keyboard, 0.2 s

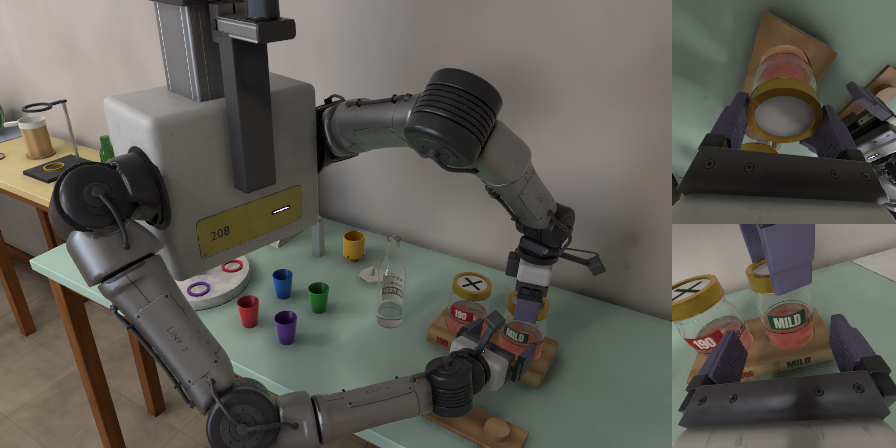R 296 657 741, 70 11 71, 72 -1 -70, 94. L 353 610 798, 0 100 0, -38 0 -93, 72. Base. Camera 749, 0 48 88, 100 1 0

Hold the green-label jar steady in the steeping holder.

L> r1 e3 x10
